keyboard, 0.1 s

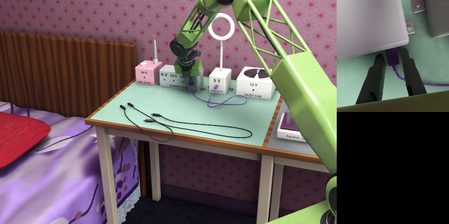R 83 704 1702, 15 92 38, 93 0 -36, 28. Camera 737, -1 44 90, 100 3 0

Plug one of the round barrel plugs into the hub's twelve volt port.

> a4 r9 s8 q4
